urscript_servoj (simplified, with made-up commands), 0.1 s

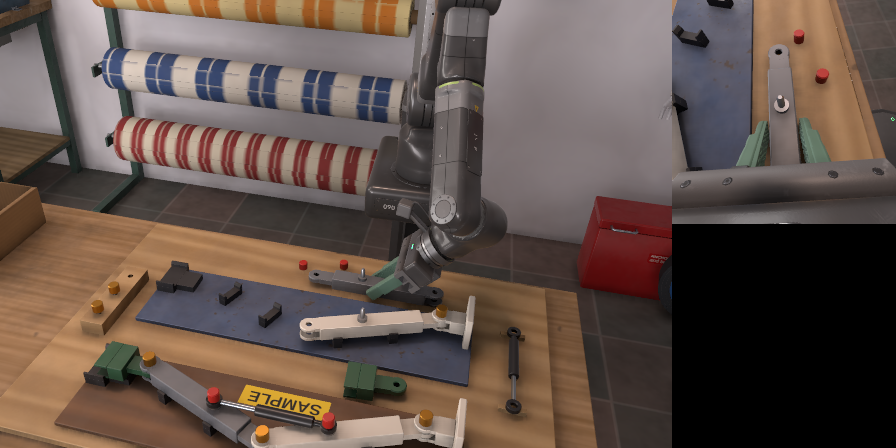R joints -7 50 86 131 -63 130, 522 -55 29, -3 -68 -73, -100 5 0, 35. Torso joints 505. Base. Camera 1377 16 717, -82 -14 -55, -19 98 3
servoj([-0.1145, 0.8707, 1.5012, 2.2890, -1.1056, 2.2714])
rq_move(175)
set_torso([0.505])
set_base([0.000, 0.000, 0.0000])

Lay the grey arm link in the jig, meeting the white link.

servoj([-0.1146, 0.8739, 1.4970, 2.2898, -1.1072, 2.2697])
rq_move(255)
